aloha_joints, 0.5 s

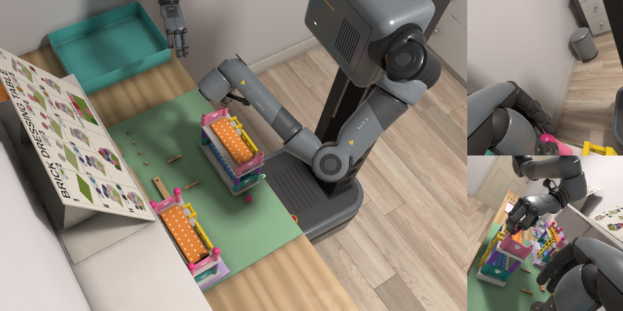R joints 68 103 -115 106 1 48 49, 427 -314 248, 10 32 -94, 27 90 34, 22, tips 17 28 123, 25 66 124, 6 66 124, -13 40 66. L joints 44 21 -54 104 81 -85 -55, 382 -100 217, -1 0 -100, 67 74 -1, 11, tips 17 -32 123, 24 -58 125, 6 -61 124, -13 -42 57. Torso joints 767. Base. Camera 860 647 1415, -29 -41 -86, -87 49 6
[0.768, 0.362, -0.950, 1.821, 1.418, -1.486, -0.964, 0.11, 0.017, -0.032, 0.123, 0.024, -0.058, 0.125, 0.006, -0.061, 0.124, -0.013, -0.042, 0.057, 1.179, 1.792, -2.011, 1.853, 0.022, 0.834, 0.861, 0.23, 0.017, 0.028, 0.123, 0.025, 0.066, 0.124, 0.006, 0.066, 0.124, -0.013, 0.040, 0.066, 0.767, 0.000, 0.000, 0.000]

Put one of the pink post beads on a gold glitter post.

[0.757, 0.358, -0.965, 1.800, 1.406, -1.470, -0.986, 0.00, 0.019, -0.048, 0.118, 0.023, -0.049, 0.122, 0.006, -0.055, 0.122, -0.013, -0.041, 0.057, 1.179, 1.791, -2.011, 1.852, 0.023, 0.834, 0.862, 0.23, 0.017, 0.028, 0.123, 0.025, 0.066, 0.124, 0.006, 0.066, 0.124, -0.013, 0.040, 0.067, 0.767, 0.000, 0.000, 0.000]
